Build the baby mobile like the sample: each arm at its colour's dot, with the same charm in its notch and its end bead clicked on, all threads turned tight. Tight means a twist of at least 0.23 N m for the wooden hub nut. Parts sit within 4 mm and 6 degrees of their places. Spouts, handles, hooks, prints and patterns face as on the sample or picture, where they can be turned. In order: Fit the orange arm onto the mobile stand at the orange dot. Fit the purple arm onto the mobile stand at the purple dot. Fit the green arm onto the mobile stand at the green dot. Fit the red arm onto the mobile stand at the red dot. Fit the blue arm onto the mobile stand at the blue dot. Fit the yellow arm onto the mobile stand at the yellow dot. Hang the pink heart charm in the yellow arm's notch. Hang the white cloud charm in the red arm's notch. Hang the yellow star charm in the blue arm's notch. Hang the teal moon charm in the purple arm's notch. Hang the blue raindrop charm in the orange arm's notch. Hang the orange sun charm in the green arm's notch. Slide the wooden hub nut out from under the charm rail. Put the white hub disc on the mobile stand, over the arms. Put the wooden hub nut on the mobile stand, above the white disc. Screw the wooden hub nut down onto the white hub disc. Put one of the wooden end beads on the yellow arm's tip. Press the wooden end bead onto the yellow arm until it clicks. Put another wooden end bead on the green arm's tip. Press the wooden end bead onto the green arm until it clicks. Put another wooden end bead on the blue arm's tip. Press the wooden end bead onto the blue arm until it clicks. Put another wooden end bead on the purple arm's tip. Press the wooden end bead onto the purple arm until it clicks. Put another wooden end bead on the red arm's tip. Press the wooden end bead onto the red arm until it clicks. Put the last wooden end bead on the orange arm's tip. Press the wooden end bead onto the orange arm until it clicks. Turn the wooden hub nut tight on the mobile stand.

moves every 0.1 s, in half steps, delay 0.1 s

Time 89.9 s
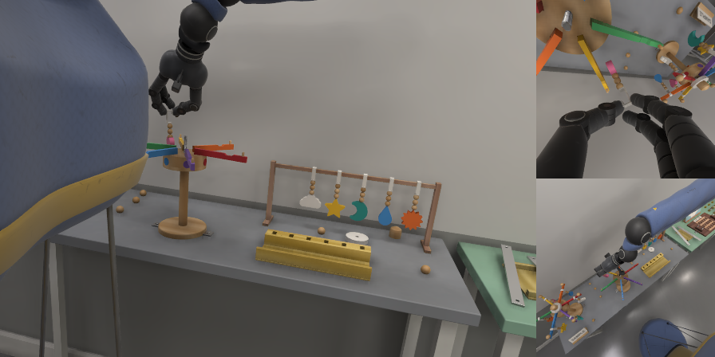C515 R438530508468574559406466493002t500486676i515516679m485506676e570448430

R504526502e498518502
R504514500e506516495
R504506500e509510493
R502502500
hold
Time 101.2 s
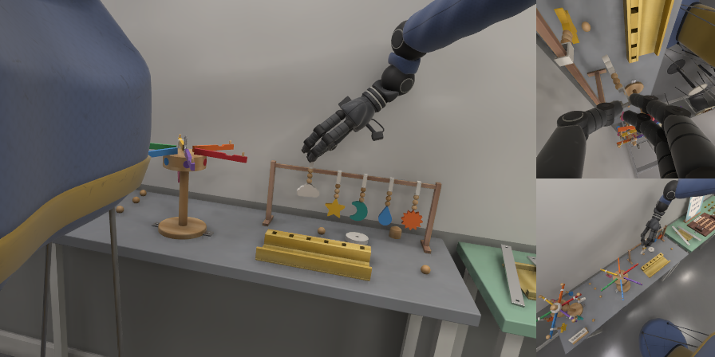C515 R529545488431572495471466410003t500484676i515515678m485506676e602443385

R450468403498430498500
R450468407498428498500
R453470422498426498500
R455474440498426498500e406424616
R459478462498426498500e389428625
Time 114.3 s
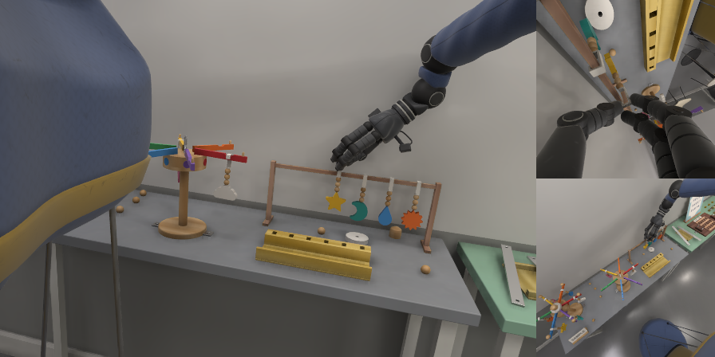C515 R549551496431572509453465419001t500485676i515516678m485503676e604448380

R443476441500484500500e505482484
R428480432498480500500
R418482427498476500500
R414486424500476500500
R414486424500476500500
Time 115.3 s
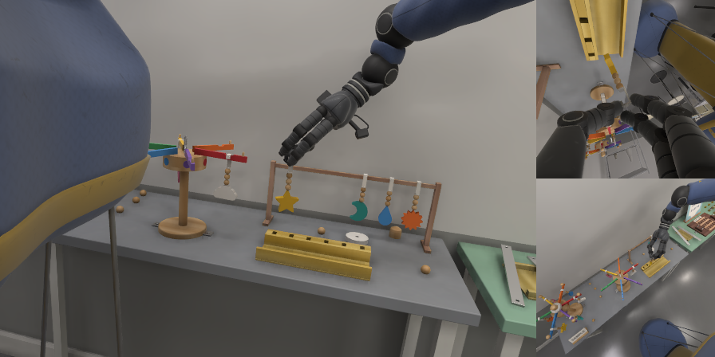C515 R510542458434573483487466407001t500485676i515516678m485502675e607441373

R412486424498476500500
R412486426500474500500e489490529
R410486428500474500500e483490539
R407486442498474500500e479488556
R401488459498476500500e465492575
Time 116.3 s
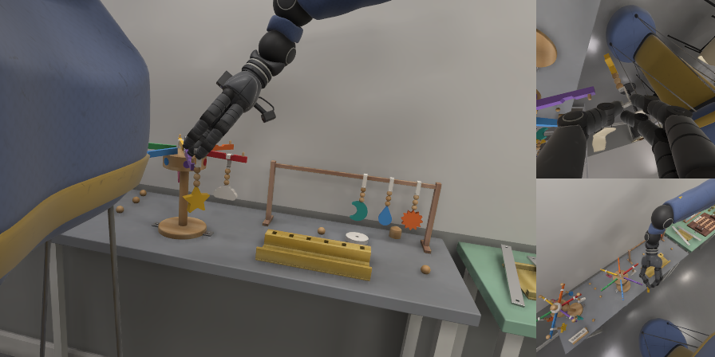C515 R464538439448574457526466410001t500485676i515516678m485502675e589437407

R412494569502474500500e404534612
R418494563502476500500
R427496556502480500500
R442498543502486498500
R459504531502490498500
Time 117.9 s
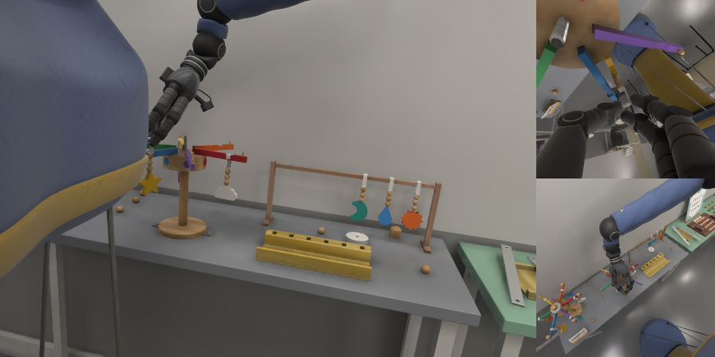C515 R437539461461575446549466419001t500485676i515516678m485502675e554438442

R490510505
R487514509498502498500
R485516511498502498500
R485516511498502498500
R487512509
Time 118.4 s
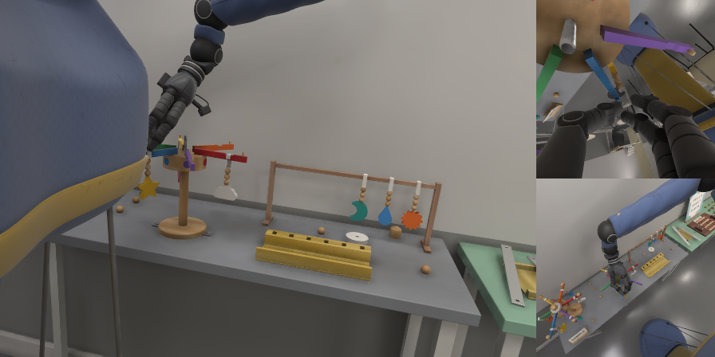C515 R434542463462574445547464419001t500485676i515516678m485502675e551441445

R490508505
R492506503
R494508503
R496510502
R496510500
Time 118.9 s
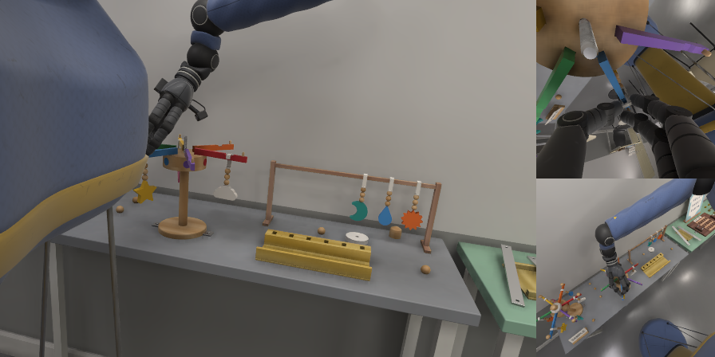C515 R433546465462574445546464419001t500485676i515516678m485502675e548443447

R496508498
R498504498
hold
hold
hold
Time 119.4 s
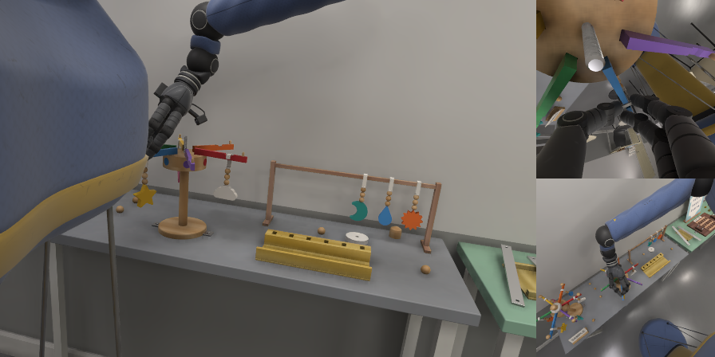C515 R433547465462574445546464419001t500485676i515516678m485502675e548444447

R496498500t500502499i500496498
Rt500501500i500499500
Rt500498500i500501500m500502500
R498498498t500497500i500503500m500503500
Rt500496500i500504500m500505501
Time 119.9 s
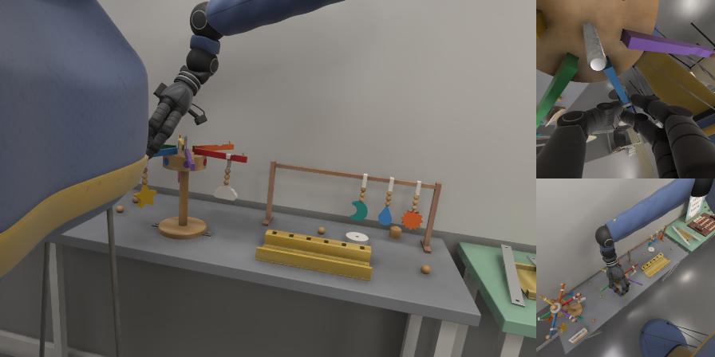C515 R432547466462574445546464419003t500484676i515517678m485503675e548444447

Rt500493500i500507500m500513501
Rt500495500i500504500m500515502
Rm500514502
Rt500499501m500510502
Rm500505501
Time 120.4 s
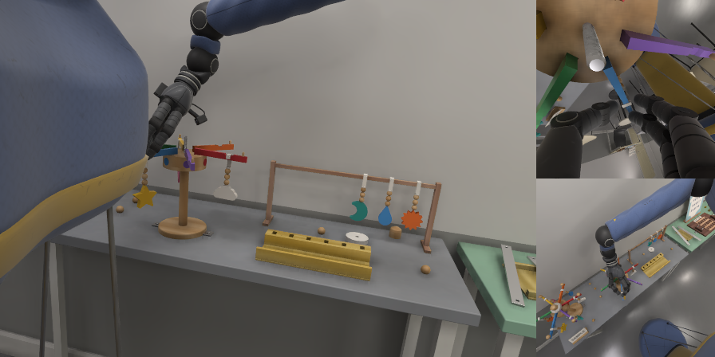C515 R432547466462574445546464419021t500477676i515523678m485519677e548444447

R498494498
R498488498
R504478498500502500500
R516468501500506500500
R540456507500510500500e541474471
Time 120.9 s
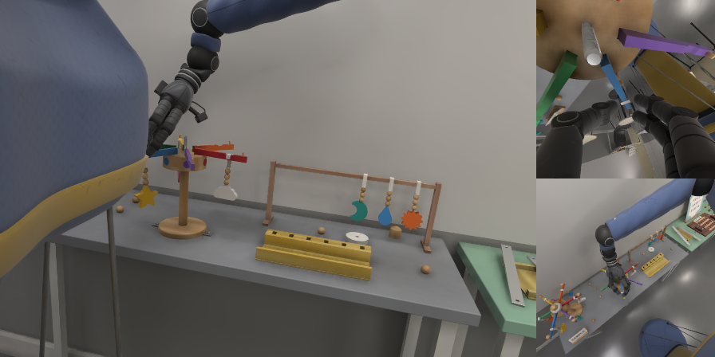C515 R433545466461574445545464419023t500476677i515523678m485522678e551442445

R565448512500516500500e562472453
R589446518500522500500e586478435
R607450521500528502500e591482420
R616454524500528502500e590484415
R620466524500528502500e579492417
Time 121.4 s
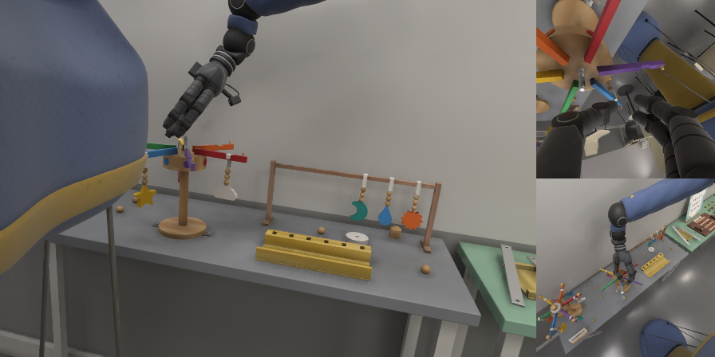C515 R452533470452574453532464412023t500476677i515523678m485522678e567437432

R622482525500528502500
R624498525500526500500
R624510525500526500500
R624516527500528500500
R624522525500528500500e544514436
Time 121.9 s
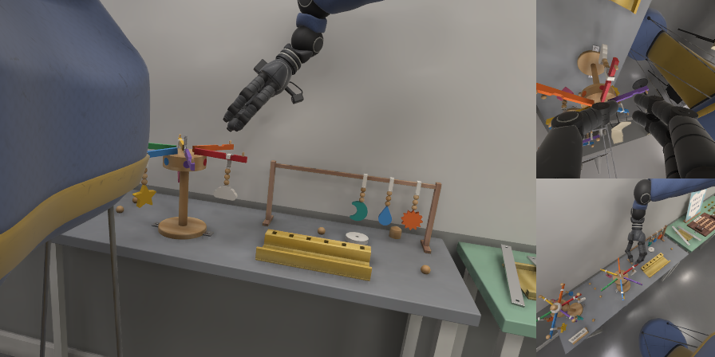C515 R485530478441573466509465407023t500476677i515523678m485522678e587437410

R624522525500528500500e537512441
R624520527500528500500e533514447
R624522525500528500500e533518449
R624522525502528500500e526518452
R624520527502528500500
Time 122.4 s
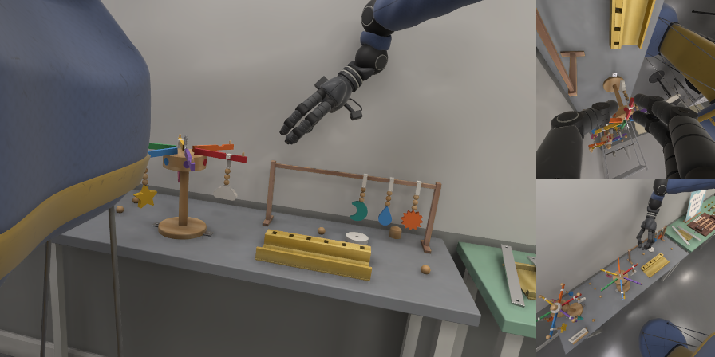C515 R522537486433572484483464408023t500476677i515523678m485522678e600442390

R624520527502530498500
R622522525502530498500
R616520524502528500500
R606518523502524500500
R585520517500520498500
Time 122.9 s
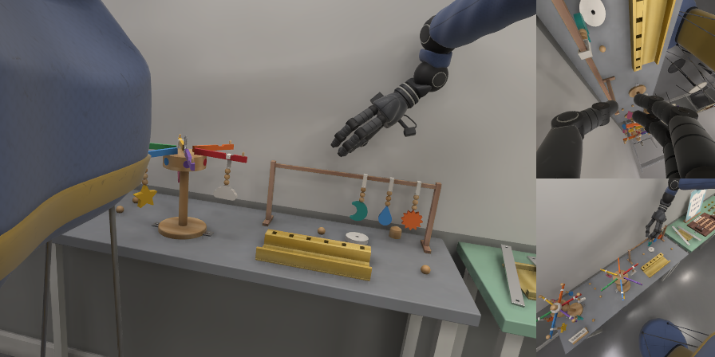C515 R555543494430571503461465415023t500476677i515523678m485522678e604447382

R557518511500514498500
R532516507502510498500
R510512503
R498510498e495502512
R494506499e497498514
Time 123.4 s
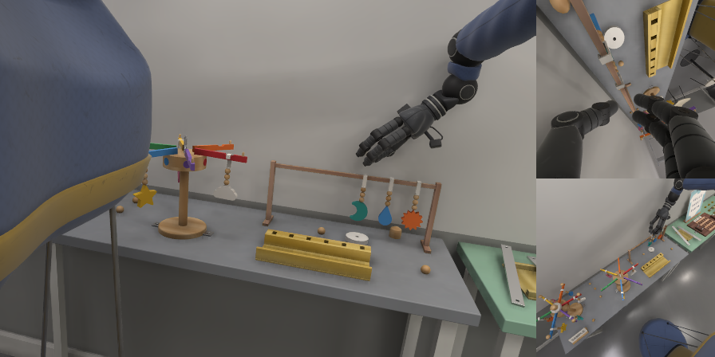C515 R567548496431572510453465419023t500476677i515523678m485522678e604449380

R496502500e497500512
Re497508508
R498492500500500500500
hold
hold
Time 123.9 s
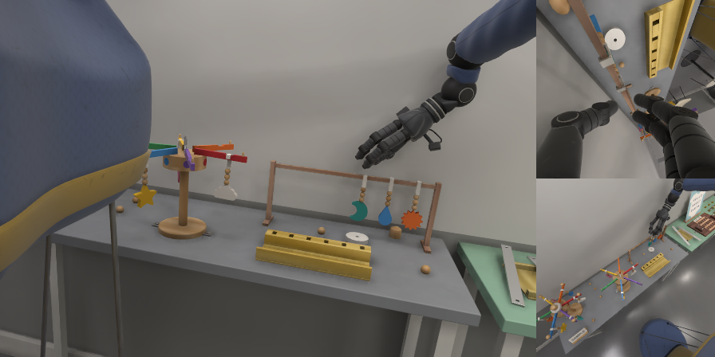C515 R567549496431572510453465419023t500477677i515523678m485522678e604449381

hold
hold
hold
hold
hold
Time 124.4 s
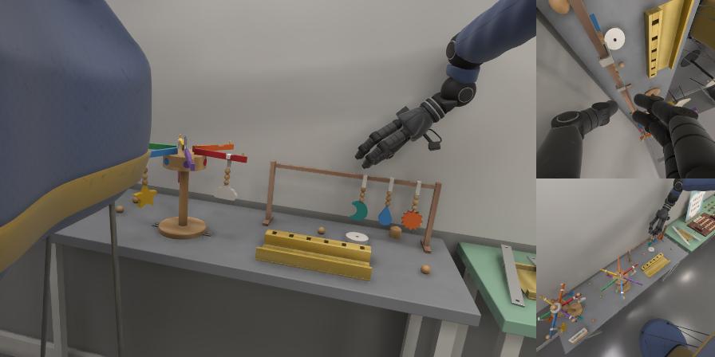C515 R567549496431572509453465419023t500477677i515523678m485522678e604449381

R498502498
R496508498
R496516498
R496520498
R496524498
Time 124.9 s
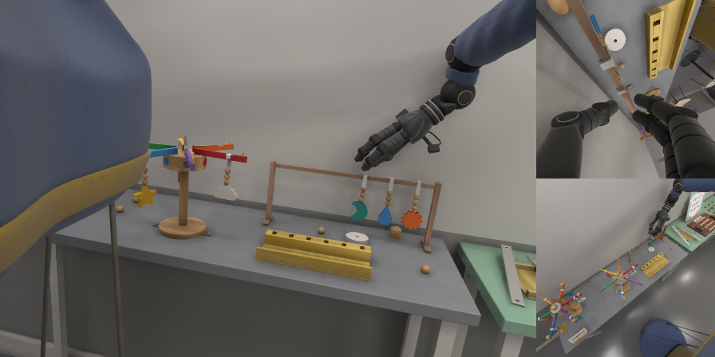C515 R567552496431572509453465419023t500477677i515523678m485522678e604451382

R496524498t500505500i500496500m500496500
R498518498t500506500i500495500m500495500
R498508498t500506500i500495500
R496502498t500506500i500495500m500495500
Rt500506500i500495500m500495500
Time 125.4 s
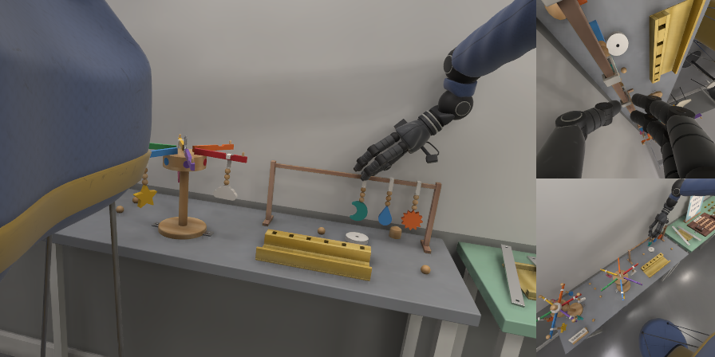C515 R567557496431572509453465419013t500483677i515518678m485518678e604453382

Rt500501500i500498500m500495500
Ri500500499m500495500
Rm500495500
Rm500495500
Rt500502499m500498500
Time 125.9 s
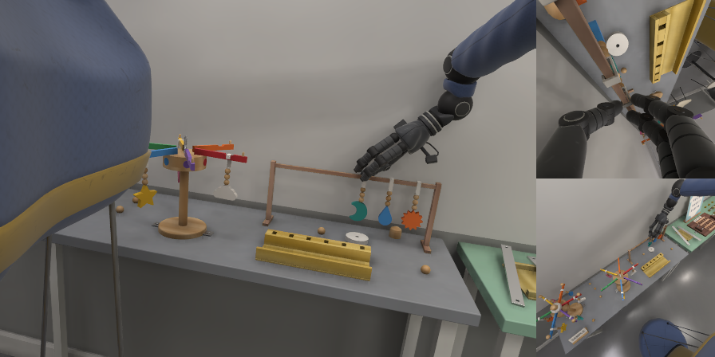C515 R566557496431572509453465419008t500484677i515518678m485511678e604453382

Rt500505498i500497499m500499499
Rt500507497i500494498m500498498
R498494498t500508497i500493498m500496498
R498492498
R498486498m500498499
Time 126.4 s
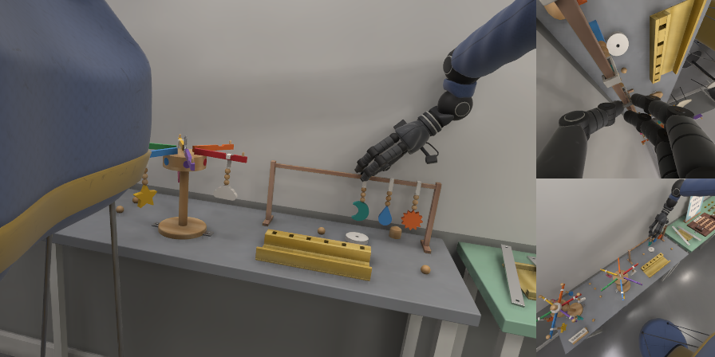C515 R566557496431572509453465419003t500486676i515517678m485507676e604453382

R496482496i500493498
R495480494
R495482492i500492497
R495480488t500503499i500493498m500502501
R492478481500498500500t500501500i500495499m500503502
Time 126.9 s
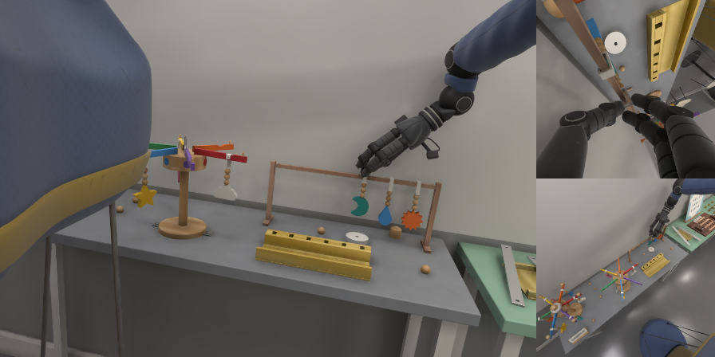C515 R566554495431572510453465419002t500487676i515518678m485505675e604452381

R482474472500494500500i500495498
R473472466500486500500t500503499
R454474454500472500500m500501500
R436476448498458500500i500496499
R421480441498446498500t500505498m500500499
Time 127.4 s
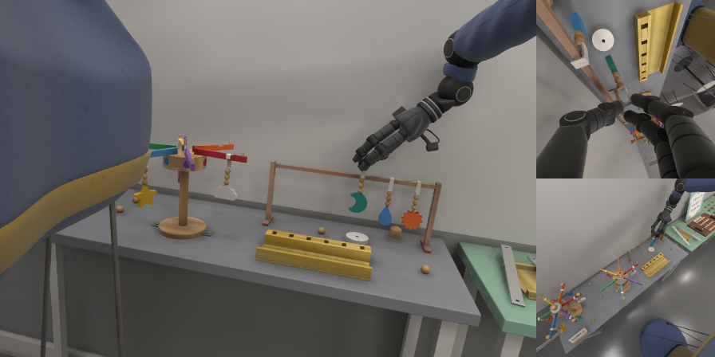C515 R561548488431572503461466414004t500485677i515517678m485508677e605448378

R409482438498440498500i500495498m500499499e459448583
R403484433498436498500t500506498i500494498e454442586
R401484433498434500500i500493497m500498499e441428597
R401484435500432500500t500506497i500492497e429420604
R399484439498432498500
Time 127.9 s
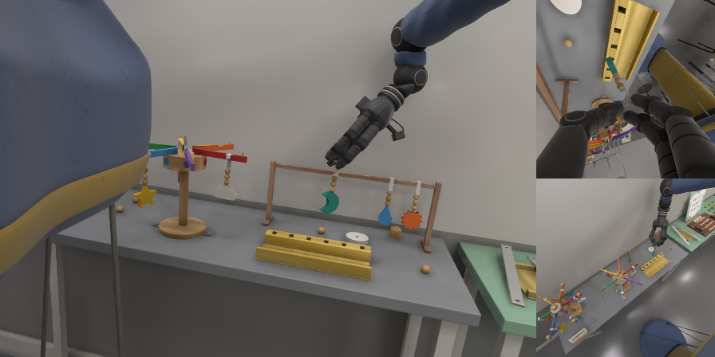C515 R539545470439573468509466406003t500487677i515517678m485507676e597434394

R394484449498432498500m500499500
R391484462500432498500t500506498m500499500
R389486478500434498500
R389486488498438498500e371456619
R388486498498440500500t500505498e364460613
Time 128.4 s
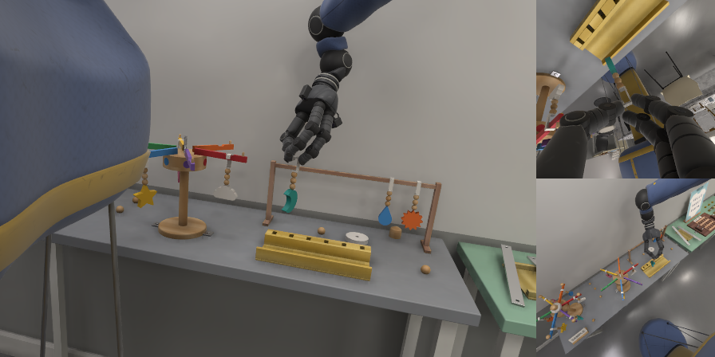C515 R510541458473574438564466431002t500487676i515517678m485505676e568416426

R392486501500442500500t500502499i500494498m500502501e359464602
R393486503502444500500i500495498m500503501e356466590
R393486503500444500500
R393488503500446500500
R397490503502448500500i500495499
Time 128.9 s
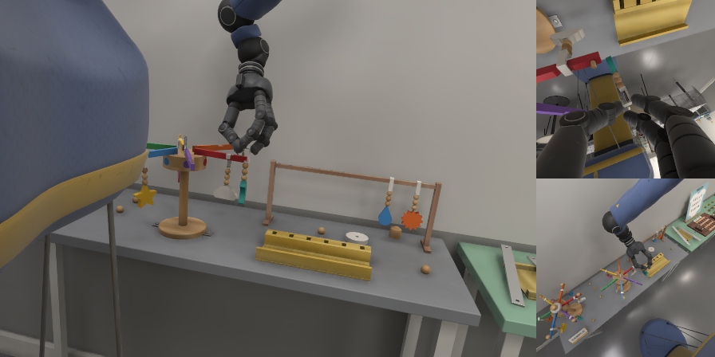C515 R486538459504574433588466468004t500486676i515517678m485507677e538408445

R410492500502454500500e366476543
R432496498502466500500e383470528
R454502498502480500500e408470514
R474504498500492500500e441478507
R488506497i500495498e468490503
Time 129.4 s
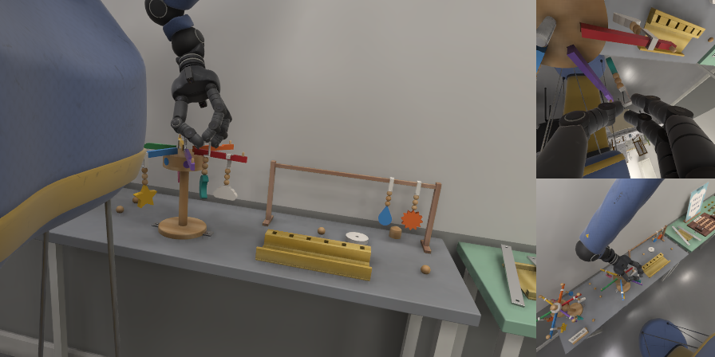C515 R466537459528574439594466501004t500486676i515517678m485508677e505400455

R494504497e480490500
R496502498e484490499
R496498498502500500500
hold
hold
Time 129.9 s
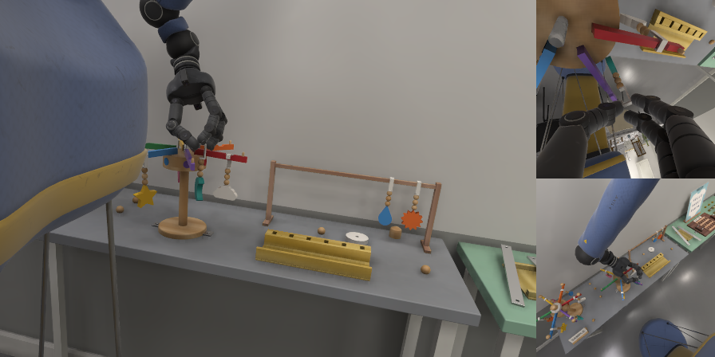C515 R464539459528574439594466502004t500486676i515517678m485508677e500396455

hold
hold
R494500497
R490504497500502498500
R486510497
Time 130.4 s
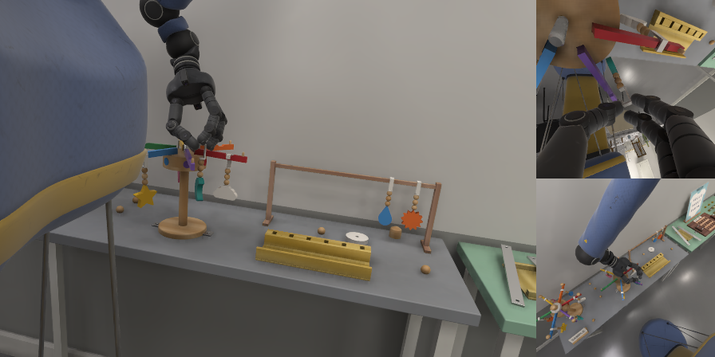C515 R464539459528575440594466502004t500486676i515517678m485508677e499397455

R484514497500502498500
R480514494500504498500
R480512494
R482510494
R486508495502500500500
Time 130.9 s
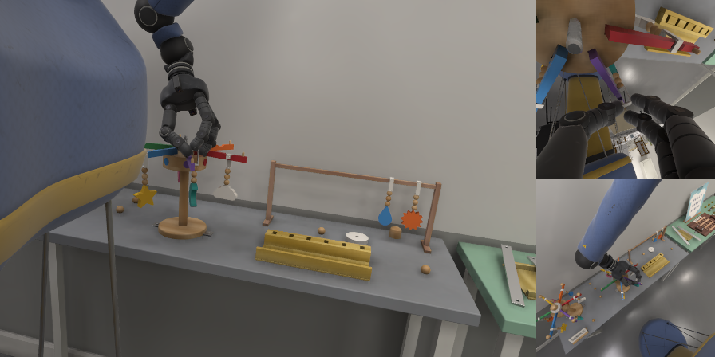C515 R461543458528574439594465499004t500486676i515517678m485508677e498400457

R490508495
R492508497
R494510497
R496510498
R498508498
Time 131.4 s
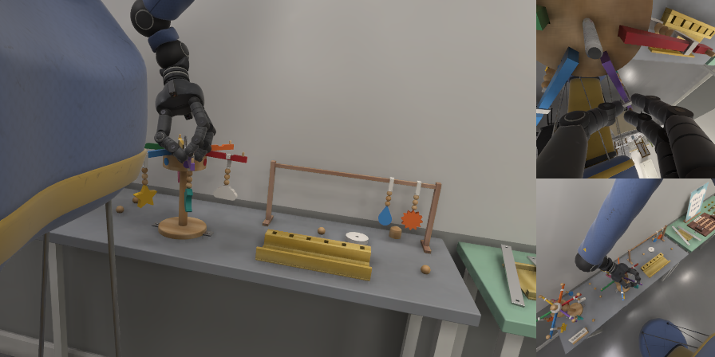C515 R458546458528575439594465499004t500486676i515517678m485508677e497403458

R498504500
hold
hold
Ri500494498m500499500
Rt500504499
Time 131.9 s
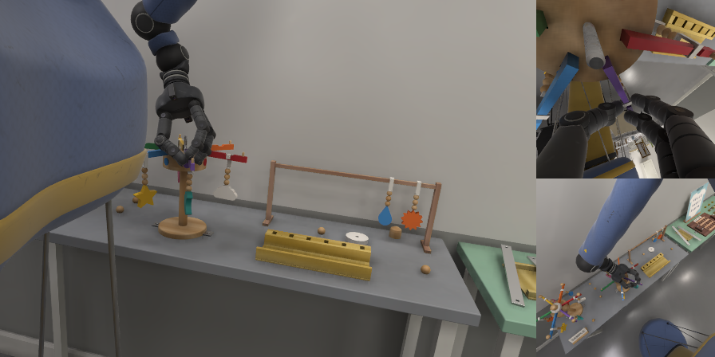C515 R458547458528575439594465499004t500486676i515517678m485508677e497404458

Ri500493498m500498500
hold
Rt500503499i500495498m500499500
Rt500501500i500499500
Rt500499500i500501500m500501500
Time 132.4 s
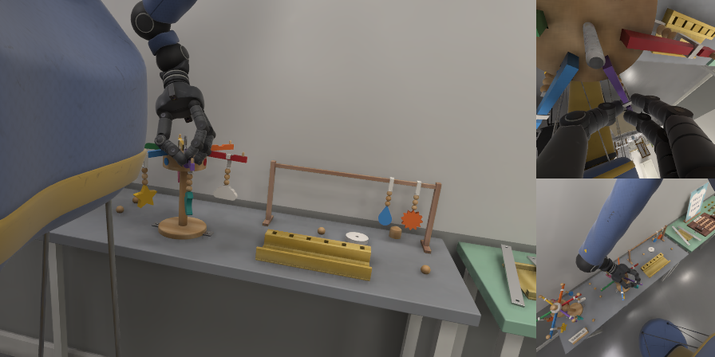C515 R458547458528575439594465499004t500486677i515517678m485507677e497404458

Rt500498500i500502500m500503500
Rt500497500i500503500m500504500
Rt500496500i500504500m500505500
Rt500492500i500507500m500511501
Ri500503500m500511501
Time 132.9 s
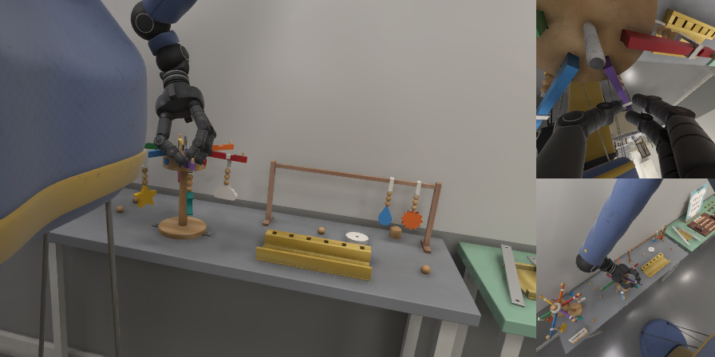C515 R458547458528575439594465499011t500482677i515520678m485511677e497404458

Ri500500499
Rt500499499
Ri500499500
R498492498m500501500
R500486496
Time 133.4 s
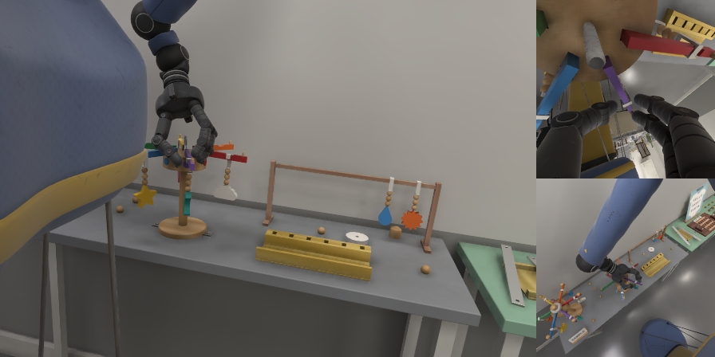C515 R458547458528575439594465499023t500476676i515523678m485522678e498404458

R509474493500508500500
R521464490498520500500
R543460488498534500500e581476471
R563462487500544500500
R577470489500548500500
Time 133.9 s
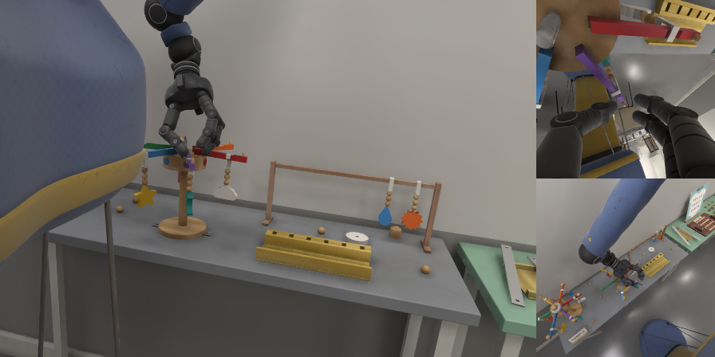C515 R463541456519574436593465487024t500476676i515523678m485522678e509400454

R587482491498548502500
R595490496498550502500
R606496501498550500500
R618502506498550500500
R623506515498554500500
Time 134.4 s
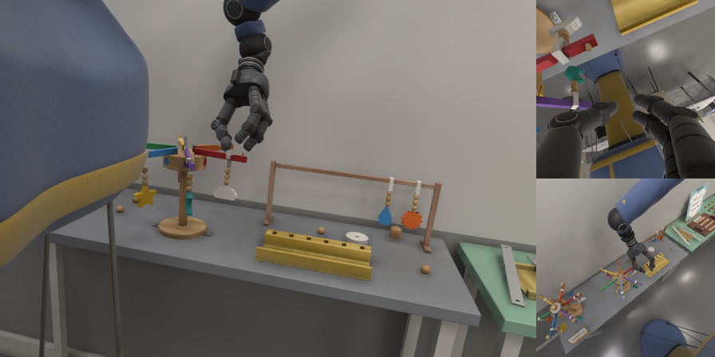C515 R487536455489574434578465448024t500476676i515523678m485522678e548403437

R625506521500558500500e620538410
R624504527500560500500e613538403
R624504529500562502500e603546402
R622506533500560502500
R619506538500558500500
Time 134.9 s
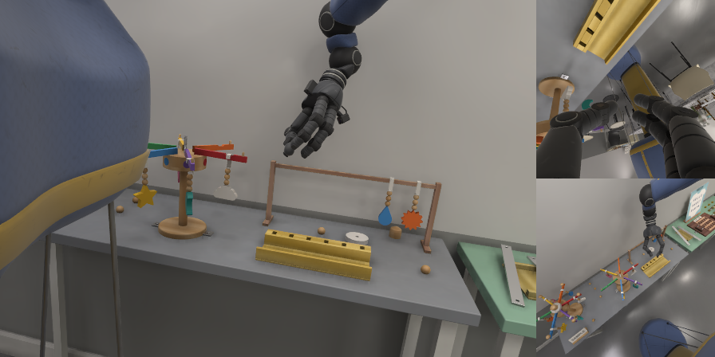C515 R523539463452572450536465414024t500476676i515523678m485522678e585416407

R615506544500556500500e565560425
R612510548500552500500e551562440
R612510554502550500500e538558453
R608510555502550500500e527550462
R608510555502550500500
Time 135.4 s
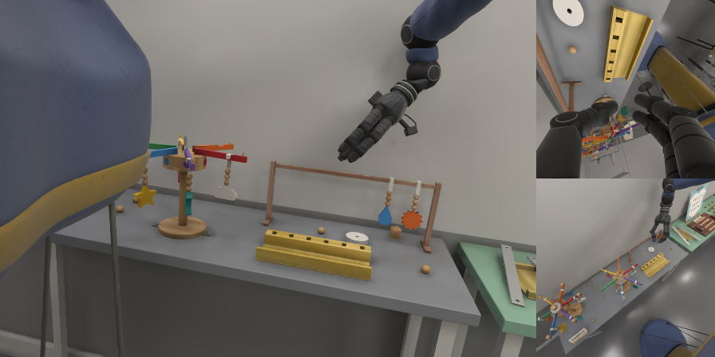C515 R551541475435572475496465407024t500476676i515523678m485522678e597427392

R604508555502548498500
R596510550502544498500
R579510543502536498500
R553512533502526500500
R530512521502518500500
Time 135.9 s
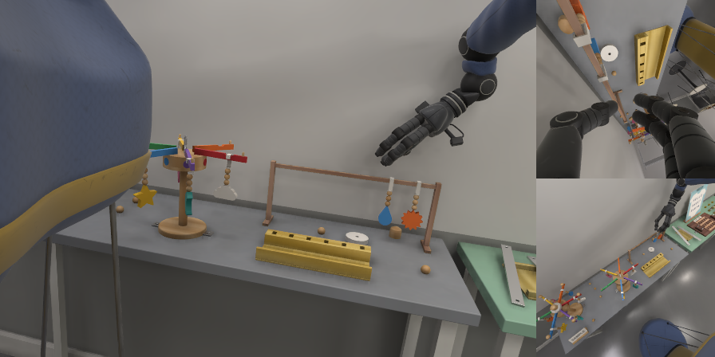C515 R578545489430572503460464416024t500476676i515523678m485522678e603438383

R511512511
R500510502
R494506501
R494504499
hold
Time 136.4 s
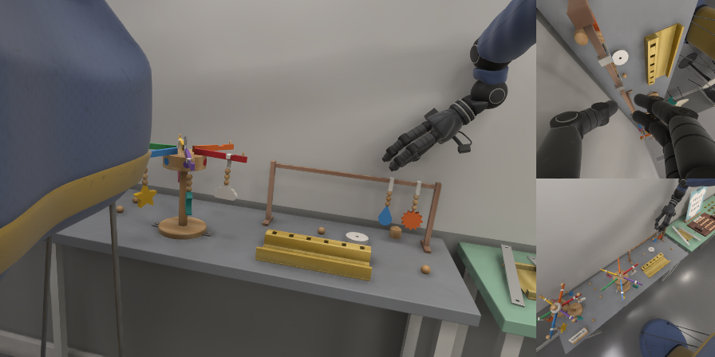C515 R583549492431572509453465419024t500476676i515523678m485522678e603442382

hold
hold
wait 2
R498500498
R498506498
R496516498
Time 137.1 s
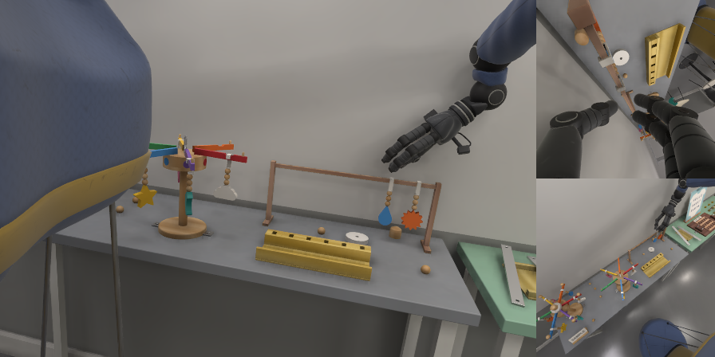C515 R583550492431572509453465419024t500476676i515523678m485522678e603443383

R496524500
R496526500
R496524498t500503500i500495500m500496500
R498518498t500504500m500495500
R498510498t500504500i500494500m500495500
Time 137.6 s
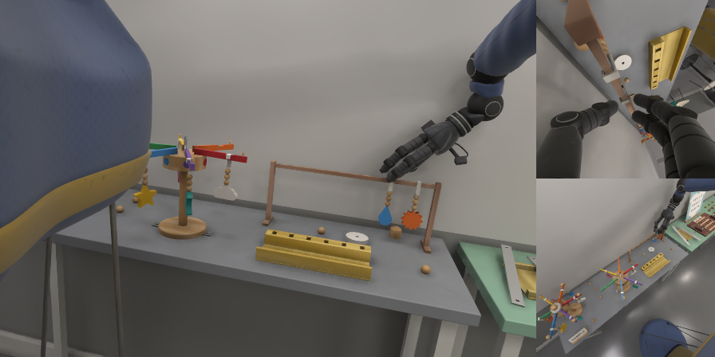C515 R582556492431572509453465419020t500478676i515521678m485521678e603446384

Rt500504500i500494500m500495500
Rt500504500i500494500m500495500
Rt500504500i500494500m500495500
Rt500499500i500499499m500495500
Rt500499500i500500499m500495500
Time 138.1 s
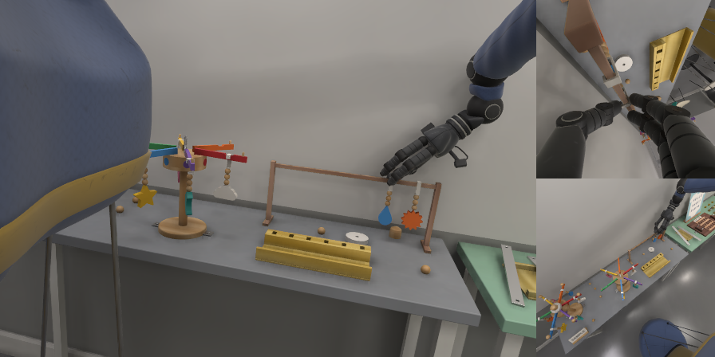C515 R583557492431572509453465419009t500482677i515515679m485513678e603447384

Rm500495500
Rt500501499i500497499m500500499
Rt500504499i500495499m500499499
hold
hold
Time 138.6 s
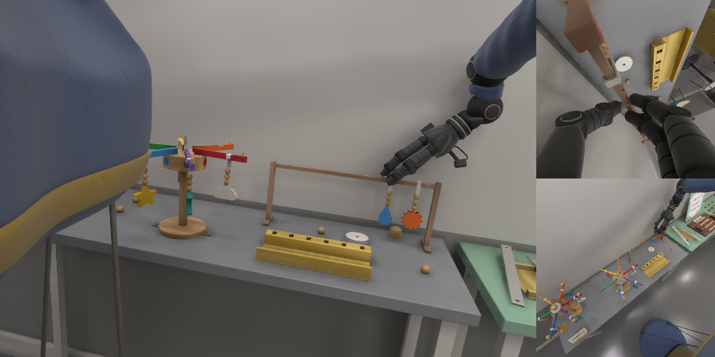C515 R583558492431572509453465419006t500483676i515515679m485509677e603447384

R496492498
R496486498i500495498
R496482498m500499500
R497482494t500503499
R495480492
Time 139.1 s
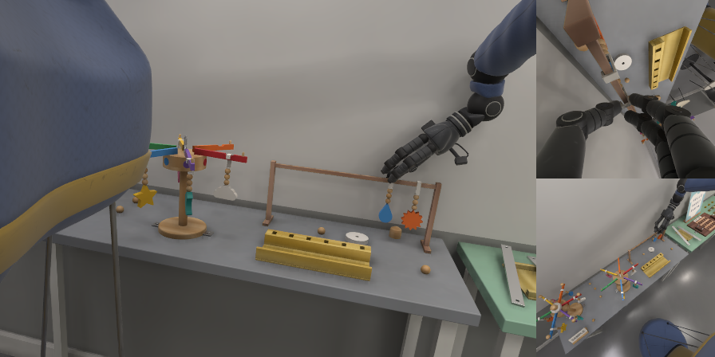C515 R582555492431572509453465419006t500483676i515514678m485508677e603445383

R493478485
R490474481500502500500
R478468478500510500500
R462460479500520500500
R443456483500532500500
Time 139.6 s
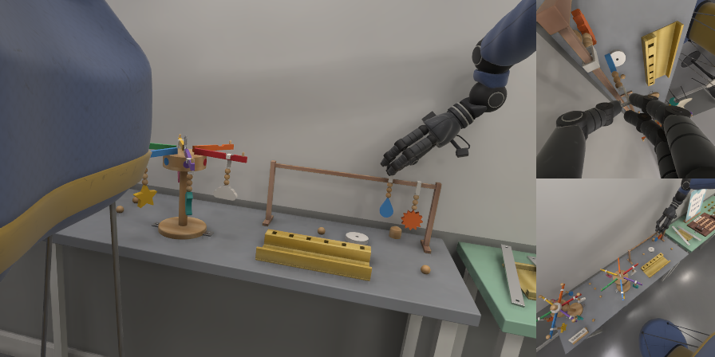C515 R578548488432572514447465423006t500483676i515514678m485508677e608445370

R426450492500542500500t500505498i500495498m500499499e530522390
R412446498500554500500i500494498m500498499e524520386
R400444501500562500500t500506498i500493498e519520393
R389444503500568500500t500507497i500492497m500498499e514514413
R385442504500570500500
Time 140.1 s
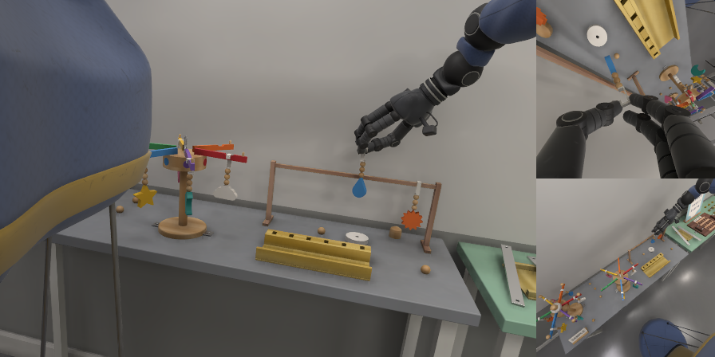C515 R556536488448574543416466457004t500484676i515514679m485506676e614449343

R383440506502570502500t500506498
R383442506502568502500m500499500
R391448505500564502500e494486550
R401452506500558502500e489474583
R411458504500552500500e481468605
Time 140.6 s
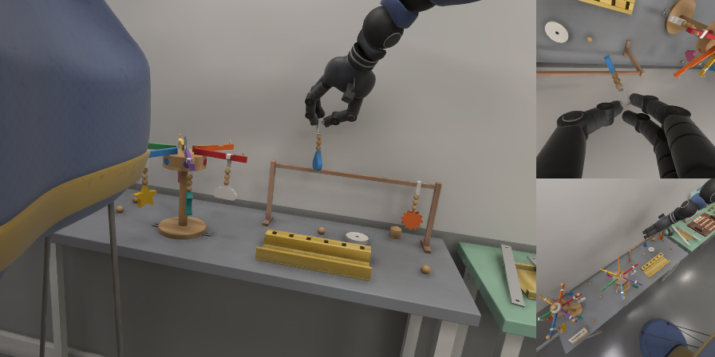C515 R531523490478573564406466507003t500484676i515515679m485505676e614448346

R423464503500546500500e474468616
R433466504498540500500e466466619
R438468503498536500500e455464629
R439470505498534500500
R439472511498532500500
